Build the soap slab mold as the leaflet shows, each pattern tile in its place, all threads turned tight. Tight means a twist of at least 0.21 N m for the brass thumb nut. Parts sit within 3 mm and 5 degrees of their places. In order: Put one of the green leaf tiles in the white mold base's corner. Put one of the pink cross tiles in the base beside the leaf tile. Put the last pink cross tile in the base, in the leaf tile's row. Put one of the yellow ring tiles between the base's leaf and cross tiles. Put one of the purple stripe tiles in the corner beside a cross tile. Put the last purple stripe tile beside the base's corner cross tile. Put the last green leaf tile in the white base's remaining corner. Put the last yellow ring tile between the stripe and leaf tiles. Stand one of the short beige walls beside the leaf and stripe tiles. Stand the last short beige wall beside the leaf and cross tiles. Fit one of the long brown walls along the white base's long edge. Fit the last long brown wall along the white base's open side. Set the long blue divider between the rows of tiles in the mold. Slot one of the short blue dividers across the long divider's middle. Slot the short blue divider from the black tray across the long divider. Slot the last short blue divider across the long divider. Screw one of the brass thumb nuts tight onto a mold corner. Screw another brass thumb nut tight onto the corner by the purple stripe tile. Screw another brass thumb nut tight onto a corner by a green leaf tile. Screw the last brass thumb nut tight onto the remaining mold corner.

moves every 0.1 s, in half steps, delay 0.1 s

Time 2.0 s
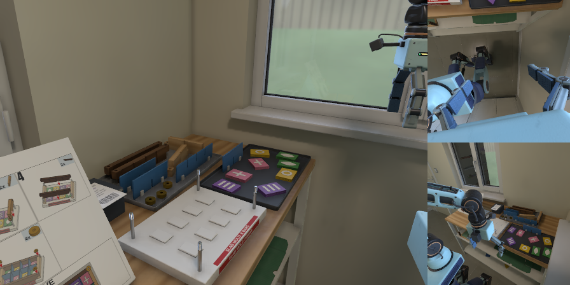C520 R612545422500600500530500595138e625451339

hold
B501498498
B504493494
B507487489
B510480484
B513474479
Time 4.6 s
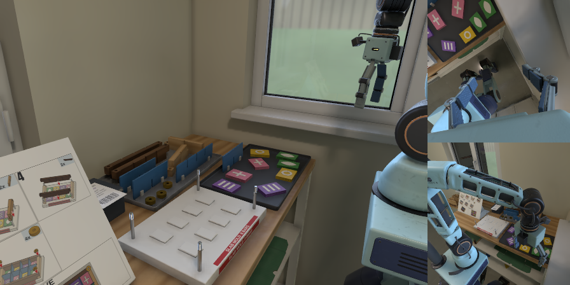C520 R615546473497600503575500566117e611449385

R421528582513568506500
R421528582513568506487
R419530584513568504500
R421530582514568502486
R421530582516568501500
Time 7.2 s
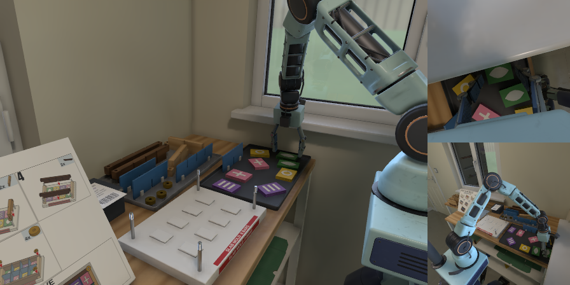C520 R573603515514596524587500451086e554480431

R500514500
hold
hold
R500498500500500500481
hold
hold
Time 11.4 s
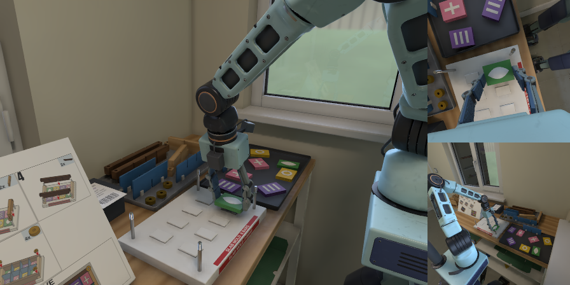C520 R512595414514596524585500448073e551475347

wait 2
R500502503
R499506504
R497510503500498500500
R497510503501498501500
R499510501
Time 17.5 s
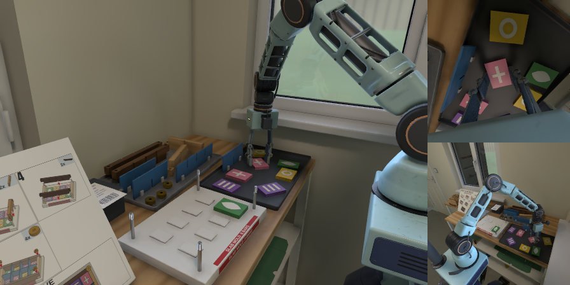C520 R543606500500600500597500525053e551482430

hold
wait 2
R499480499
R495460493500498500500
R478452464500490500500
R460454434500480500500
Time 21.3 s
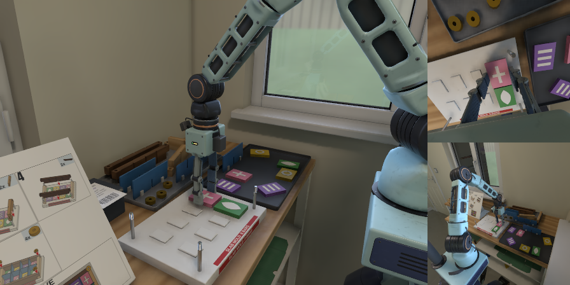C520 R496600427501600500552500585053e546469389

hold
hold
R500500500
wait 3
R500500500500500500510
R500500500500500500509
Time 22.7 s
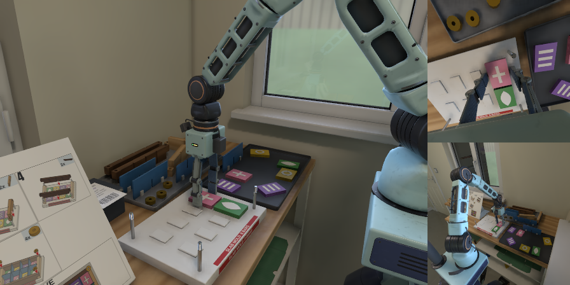C520 R496600427501600500552500585062e546469389

R524470543
R544486577500500500503
R555498595500502500500
R558506597
R556510599500502500500
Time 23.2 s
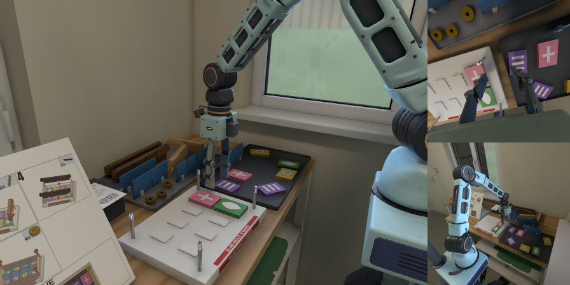C520 R506595444500600500553500585065e551466395

R556510602
R556508596501502499500
R553506593503504500500e501516547
R542506570
R526504545
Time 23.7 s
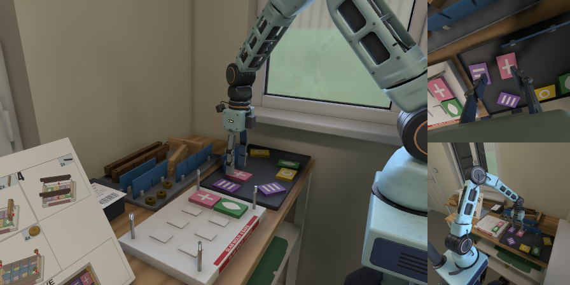C520 R521597470500600500555500584065e552469410

R512502522
hold
hold
hold
R500500500
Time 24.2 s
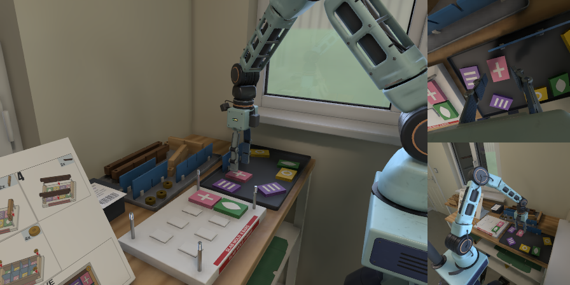C520 R524598474500600500555499584065e553470414

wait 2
R500520500
R499538501
R499540501
R500532500499502501500
R500518500
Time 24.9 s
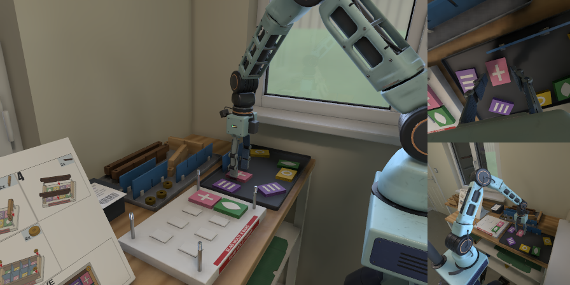C520 R524604475501600500555499584065e550473416

R500506500500500500500
hold
hold
R500498500500500500482
hold
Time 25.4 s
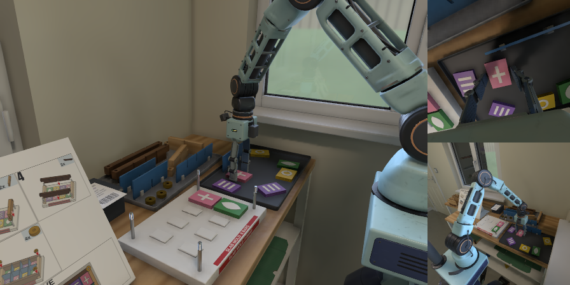C520 R524606475500600500555500583065e550475417

hold
hold
hold
hold
R500500500500500500493
R500500500500500500504
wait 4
R500480497
R498460490
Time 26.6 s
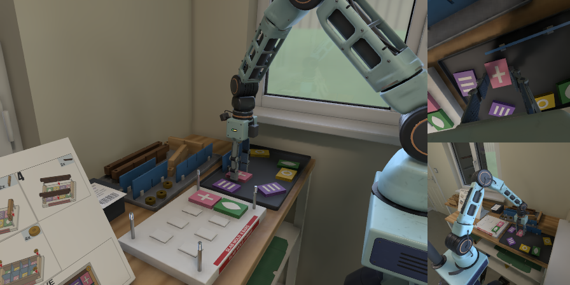C520 R524606475500600500555500583053e550474417

R488458457
R475466421
R468476396501498499500
R467482390
R467486390499498499500e509478436
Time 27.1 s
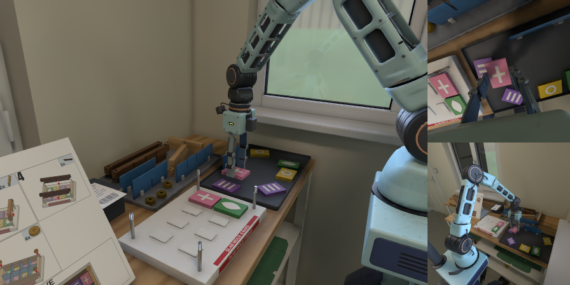C520 R519597459500600501555499584053e554466405

R466488389497498500500e509482439
R467488387
R469486388
R467486390499498499500
R466488389
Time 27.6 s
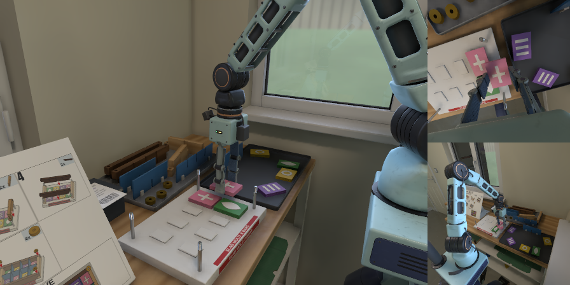C520 R510593429500600501554499584053e558461388

R467488390499498501500
R469488391499498501500
R469498397
R471510407499498499500
R484526443
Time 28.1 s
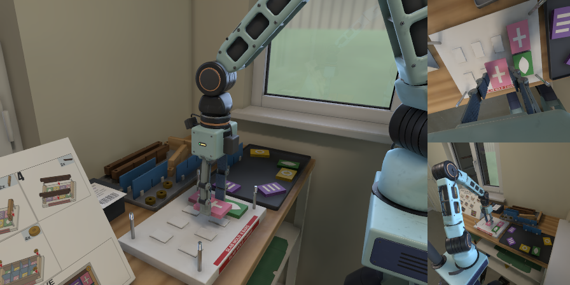C520 R500590399500600501553499585053e560460376

R495534479
R497524497
R499508501499500501500
hold
hold
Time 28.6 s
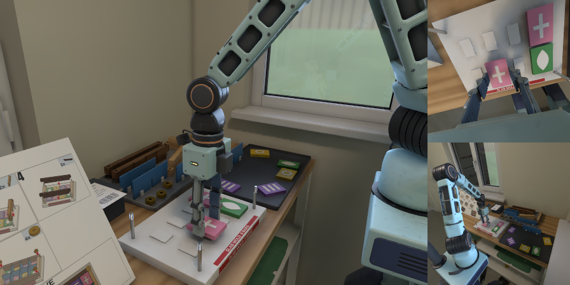C520 R498596391500600500552500585053e556463373

R500500500
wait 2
R500502500
R497506500
R497510500e491506492
R497512500
R500512500
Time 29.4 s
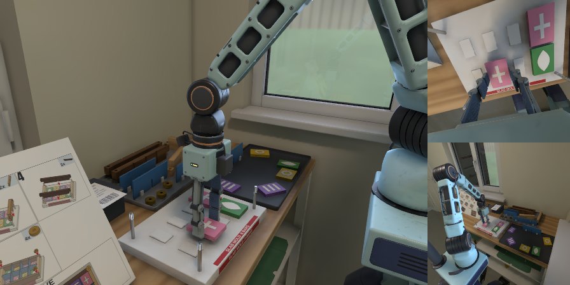C520 R498597391500600500552500585053e555463373

R500510500
R500510500
R500510500
R500506500
hold
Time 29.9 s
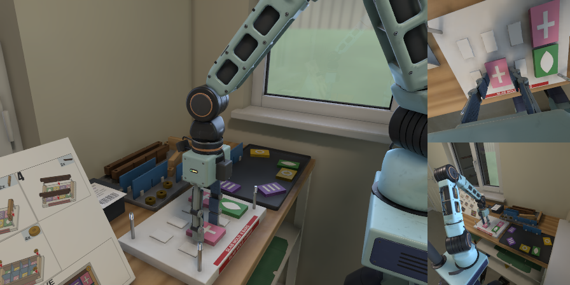C520 R498600391500600500552500585053e553465372

hold
R500502500500500500510
R500502500500500500509
hold
hold
hold
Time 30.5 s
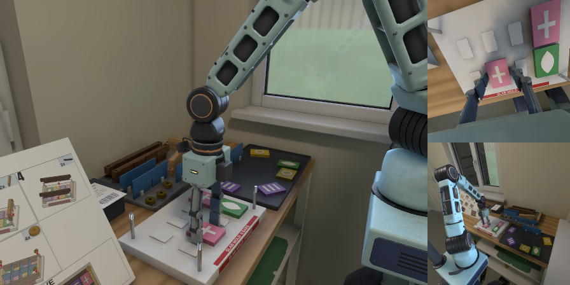C520 R498601391500600500552500585062e553465373

hold
R500478500
R500452500
R500422503
R506406508500500500503
R527412535
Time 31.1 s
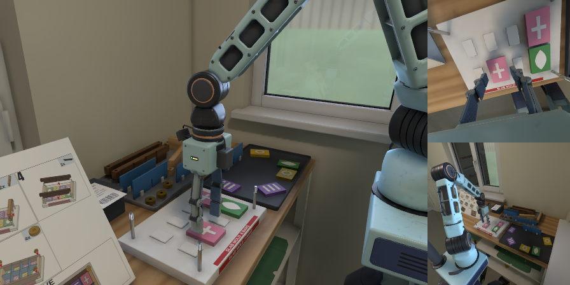C520 R498591392500600500552500585062e559461373

R550438564
R564474582501498499500
R570500590501498499503
R571512591
R573514592501498499503
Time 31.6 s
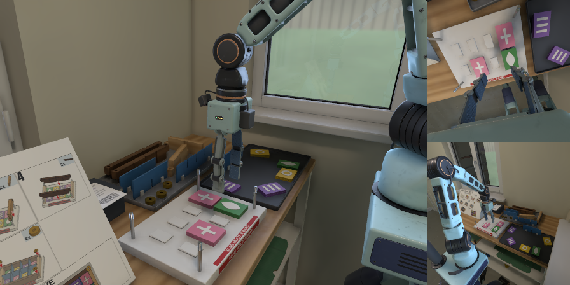C520 R511578408499600500551500586068e575453381

R571512591
R571512591
R570512593
R573512592501498499504e494504522
R571512591
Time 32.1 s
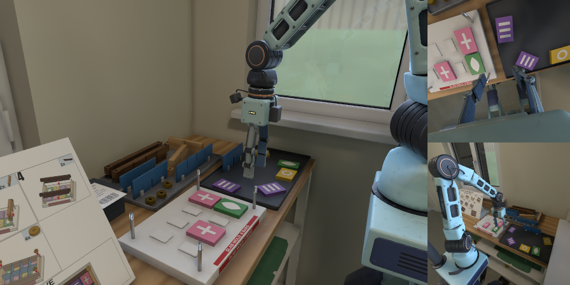C520 R531581434500600500551500586071e579452389

R571514591
R572512594501498499500
R570512593501498499505
R572512594
R568516588503498500500
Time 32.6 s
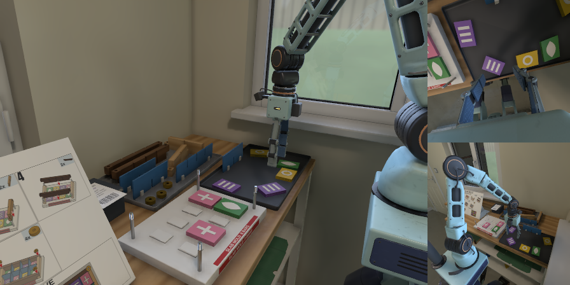C520 R552585459500600500549500587080e575455399

R561536576
R549556563
R525556536
R509544511
R500524500
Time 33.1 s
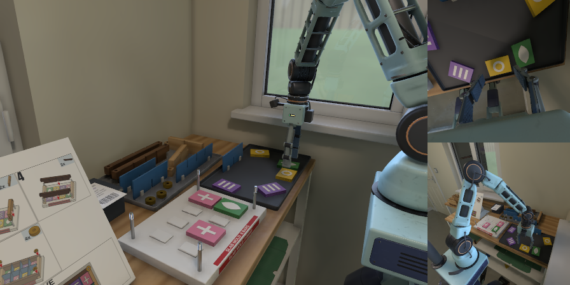C520 R566595477500600500548500588080e569462416

hold
R500500500500500500500
hold
hold
hold
R500518497e488508508
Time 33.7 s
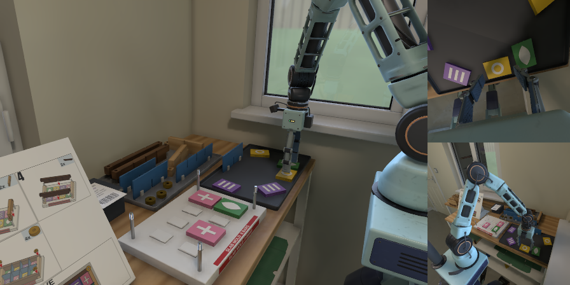C520 R566598478500600500548500588080e568463418

R500536497e484516518
R499538499e488518522
R500528500e492514517
R500516500e495508512
Re499502504
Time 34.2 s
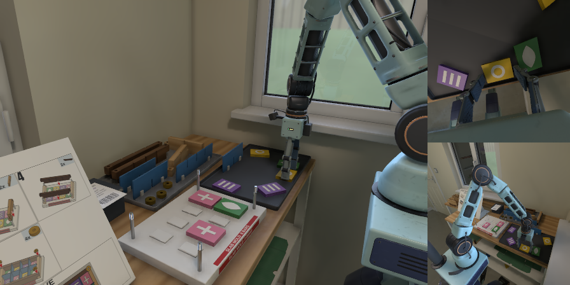C520 R566605477500600500548499588080e565467422

hold
R500500500500500500487
hold
hold
hold
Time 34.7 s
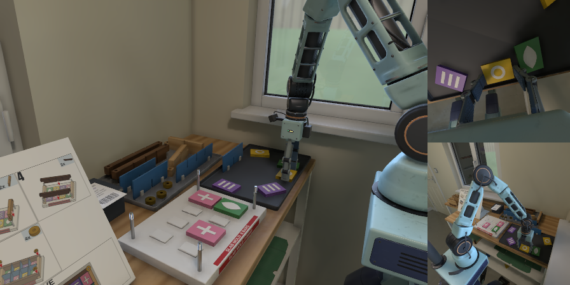C520 R566606477500600500548500588073e565467422

hold
R500500500501500501493
R500500500501500501504
R500500500500500500500
hold
hold
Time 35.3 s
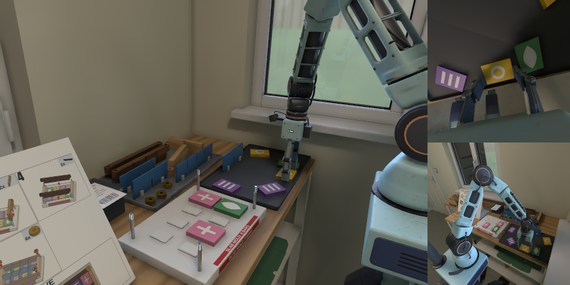C520 R566606477500600501548499588073e565467422

hold
R500478500
R498456496500496500500
R480440474500484500500
R461436451500472500500
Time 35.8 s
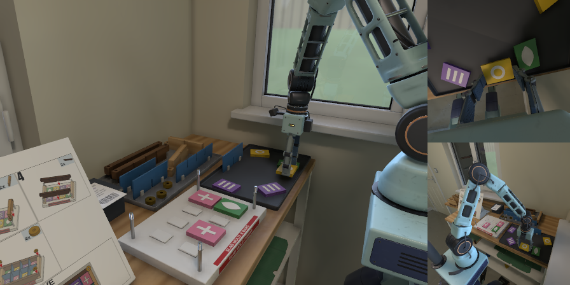C520 R565600476500600501546499589073e567464419

R442446429499458499500
R432464417499450499500
R426472412499446499500
R429472412500446500500
R427470413499446501500
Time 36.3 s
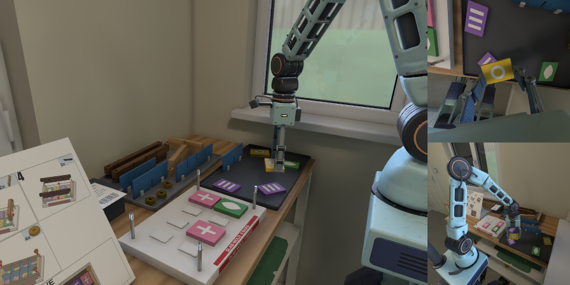C520 R548588456500600501504499600073e574455401

R427472413499448501500
R427472413497448500500
R429470412499446499500
R429470415499446501500
R426472412499446501500
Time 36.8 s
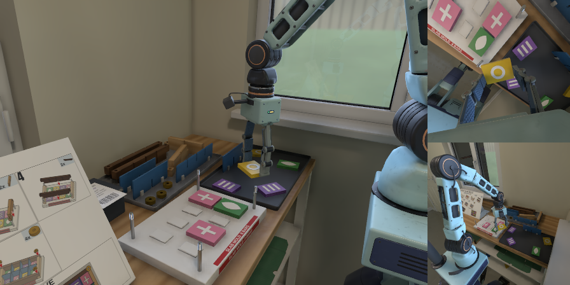C520 R528580431500600501454499589073e581452392

R427472413499448501500
R429478412499448501500e482504478
R438506423499452501500
R449540438499460501500
R467576465499478501500
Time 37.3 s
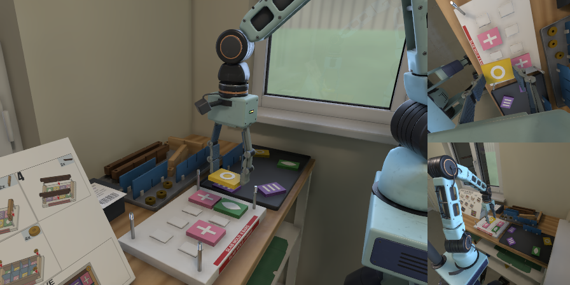C520 R509577409500600501418499557073e577453386

R488594486
R499582499499500501500
R501554501
R503528503
hold
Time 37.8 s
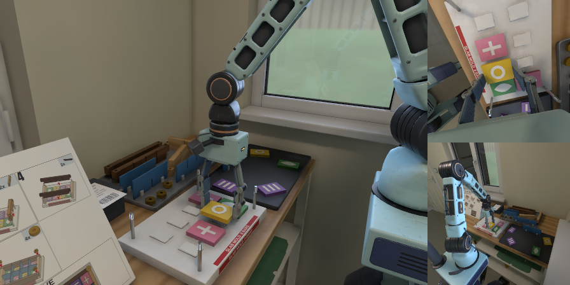C520 R506596405500600500414499552073e561459386

hold
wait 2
R500502500
R500506500
R501510501501502499500
R503512500
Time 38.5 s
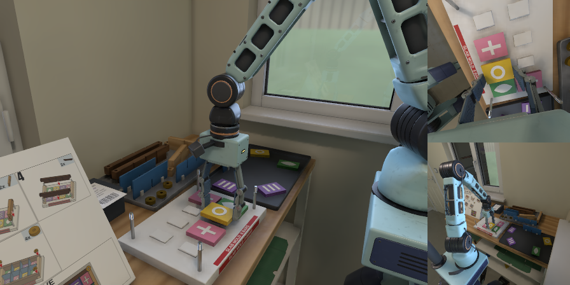C520 R506597406499600501414499552073e560459387

R500510500
R500510500
R500512500
R501512501
R501510501
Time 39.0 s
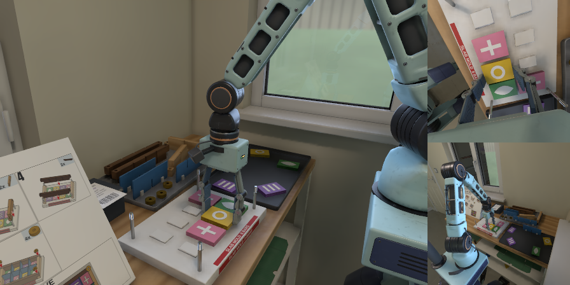C520 R507600406500600501415499552073e558461387

hold
hold
R500500500500500500500
hold
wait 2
R500500500500500500510
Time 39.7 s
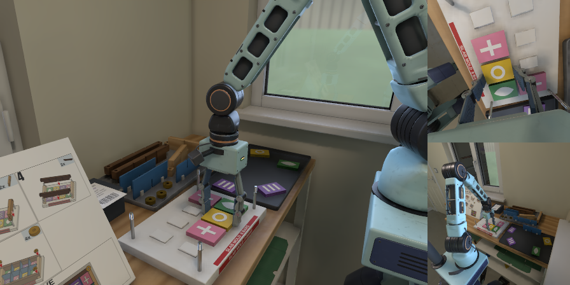C520 R506601406500600501415500552073e557461387

R500500500500500500509
hold
hold
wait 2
R501478501
R502458507
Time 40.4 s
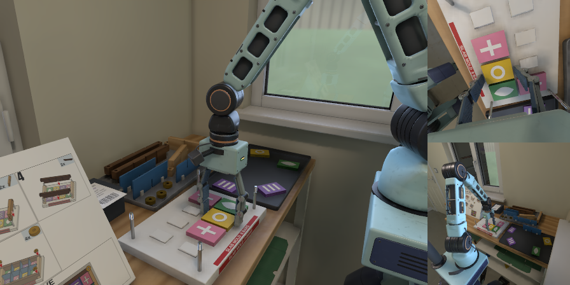C520 R507601406500600501415500552082e557461387

R505450539501504501500
R507456576500506500503
R513474603499506499500
R515492615499506499500
R513500620500508500500
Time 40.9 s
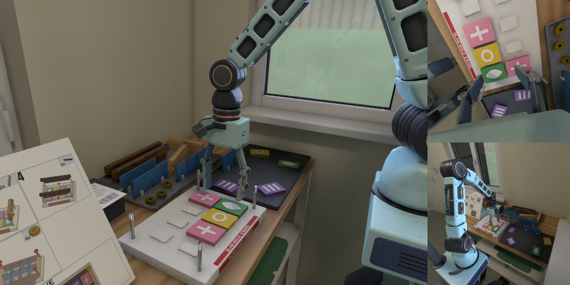C520 R508590420500600501417499555085e564458392

R512504621500508500500
R513512614500508500500
R513520603501508501500e473526545
R508532563
R501538523
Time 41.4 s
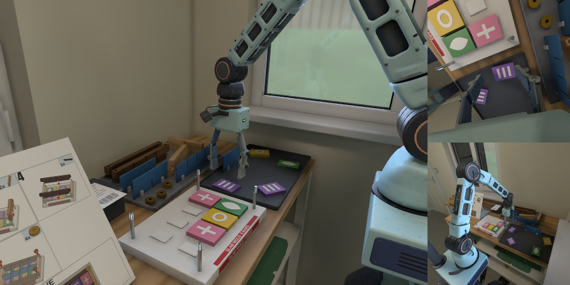C520 R512592452500600500421500561085e558464406

R500526503
R501510499501500499500
hold
hold
hold
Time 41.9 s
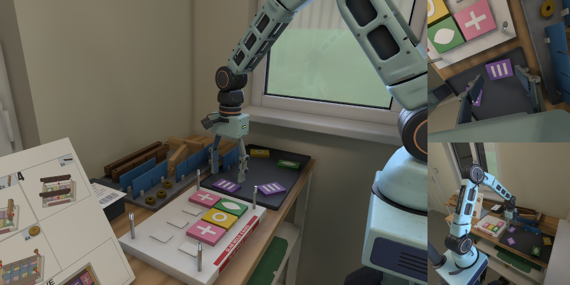C520 R513598455501600500421500561085e555466408

R499520501
R499540501
R499542501
R500532500
R500516500500500503500
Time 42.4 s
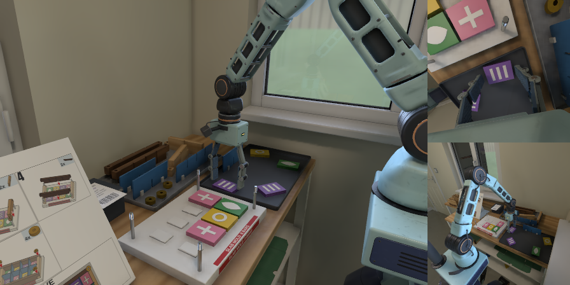C520 R513604455501600500421500561085e552469411

hold
hold
R500500500
R500500500500500500482
R500500500
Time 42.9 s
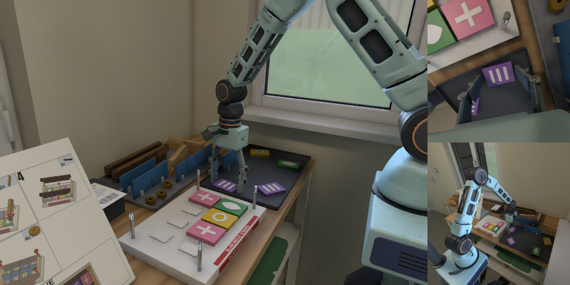C520 R513606455500600500421499561085e552470412

hold
hold
hold
hold
R500500500500500500493
R500500500500500500504
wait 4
R500478500
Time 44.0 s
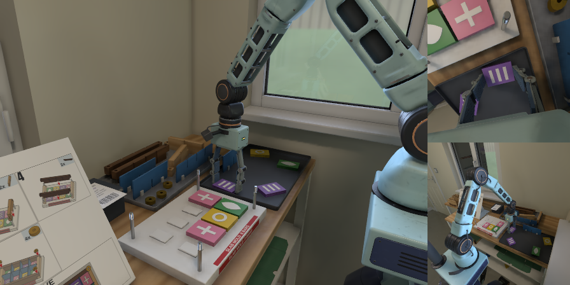C520 R513606455500600500421499561073e552470412

R500448500
R500414500
R500396494
R491402468500498497500
R482424436
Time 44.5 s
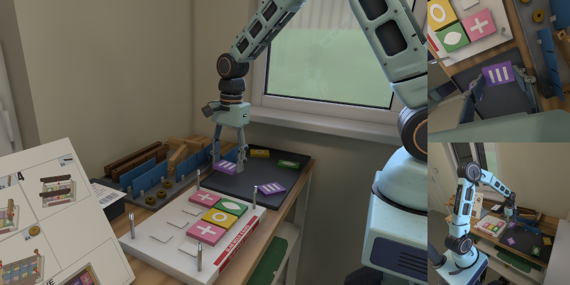C520 R512587454499600501421499561073e560463406

R471468407500496500500
R469510391500494500500
R467528384499494499500e486500458
R465532383
R467532384497496500500
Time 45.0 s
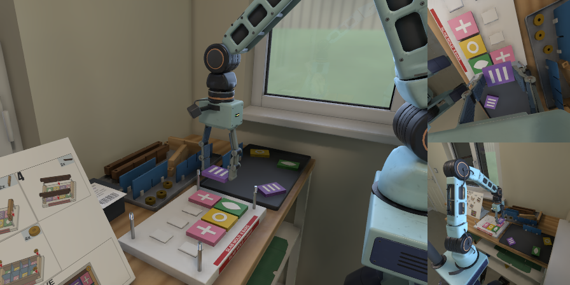C520 R504584427500600501418500558073e564458394

R467530384499494501500
R467528384499494501500
R468530383499494501500
R467528387
R469526394499496499500
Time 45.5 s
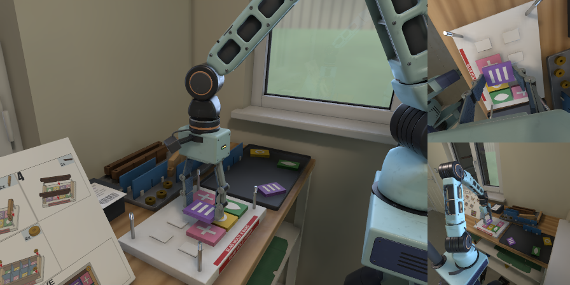C520 R495592395500600501416499554073e558460384

R474520418499496499500
R485514448499498501500
R493506475
R498502490
hold
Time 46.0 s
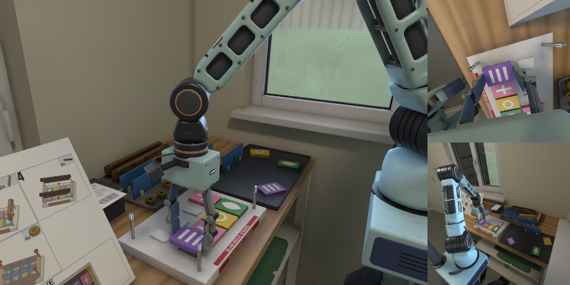C520 R490596379500600500415499552073e553464377

hold
hold
hold
R500504500e500502492
R500508500
R500512500
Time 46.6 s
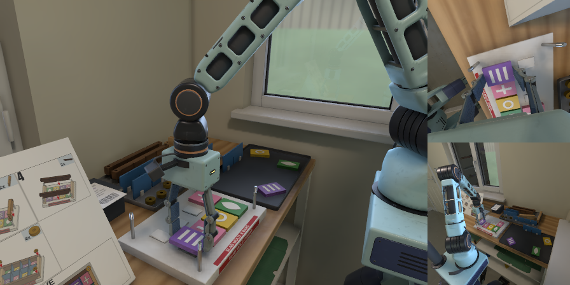C520 R490597379500600500415500552073e552464376

R499512499501498501500
R500512497
R500510497
R500510500
R500510500
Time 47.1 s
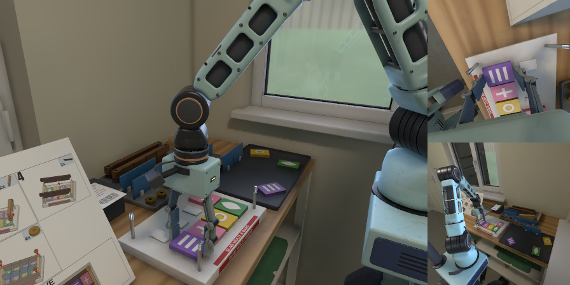C520 R490600378499600501414499552073e551466375

R500508500
hold
hold
R500502500500500500510
R500502500500500500509
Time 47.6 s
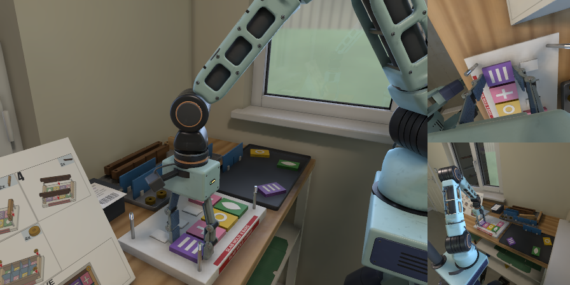C520 R490601379499600501414499552073e550466375

hold
hold
hold
hold
R500476500
R503450503500502500500
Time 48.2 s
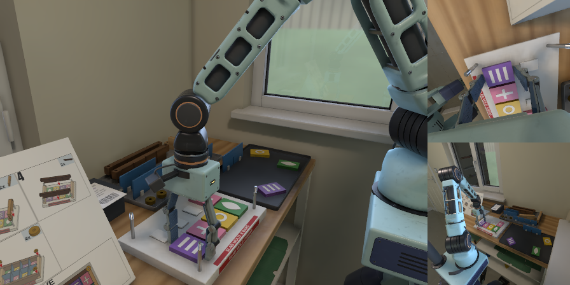C520 R490601379499600501414499552082e550466375

R517430523500506500500
R535426548500510500496
R555446574500516500500
R570474593500522500496
R575488599500524497500
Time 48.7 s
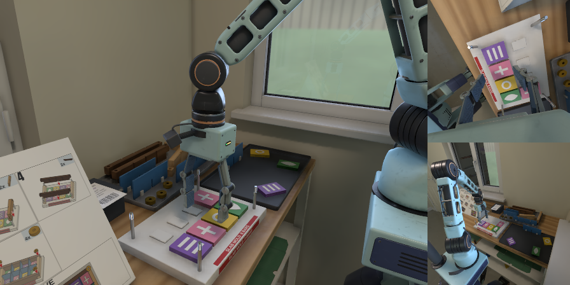C520 R499585390499600501420498560077e564458380

R575488599500524497500
R573488598501522499500
R575488599501524499496
R576488601501524499500
R576490601501524499497
